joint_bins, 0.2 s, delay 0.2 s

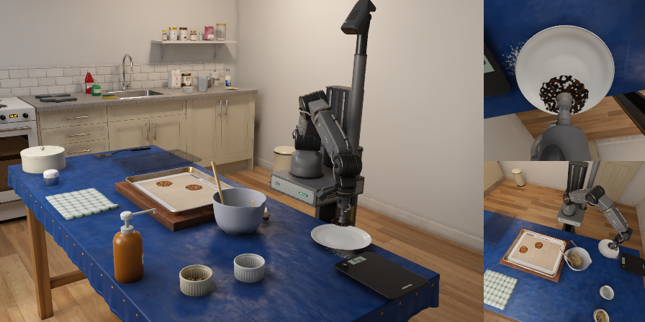R joints -44 49 21 73 -18 61 67, 382 490 922, 0 0 -100, 0 -100 0, 0. Torso joints 482. Base. Camera 1516 1404 1538, -59 -76 -28, -79 61 2

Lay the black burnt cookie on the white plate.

127 134 126 131 127 119 129 0 128 128 128 128
